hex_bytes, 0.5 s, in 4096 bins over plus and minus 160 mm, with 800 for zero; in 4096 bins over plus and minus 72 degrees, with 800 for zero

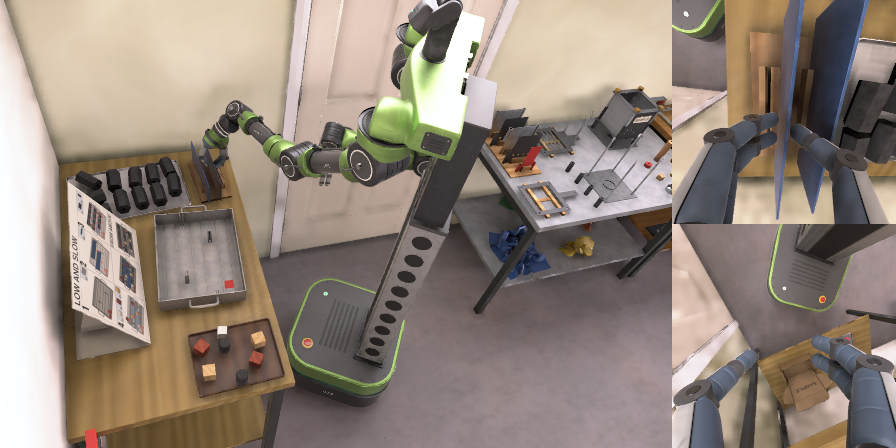R 178 1432 1453, 2 98 -18, 6 -18 -98, 60, tips 0 -39 145, 12 38 147, -12 38 147. L -237 1396 1421, -12 99 -4, -92 -12 -37, 12, tips 0 15 145, 12 -14 147, -12 -14 147. Base. Camera 1484, 12 76 64, 99 -16 0

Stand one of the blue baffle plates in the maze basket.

80080080080080080085B800800800800800800800800800800800800800800800FFF8007807F48008807F48008807F4800800800
